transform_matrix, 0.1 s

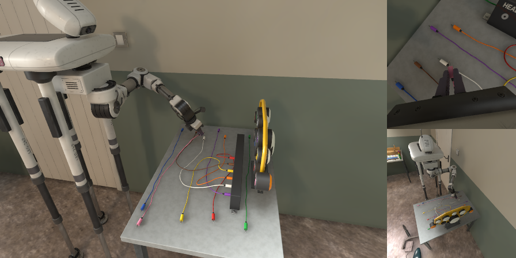R 627 262 825, 33 38 -87, 75 -66 0, 11. Base. Camera 859 -855 1517, -20 84 -50, 98 22 -3
matrix: 0.570 0.754 0.325 0.627 0.653 -0.657 0.378 0.262 0.499 -0.003 -0.867 0.825; gripper: 0.011
base: 0.000 0.000 0.000

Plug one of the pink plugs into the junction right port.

matrix: 0.667 0.636 0.389 0.652 0.553 -0.772 0.314 0.250 0.500 0.005 -0.866 0.828; gripper: 0.000
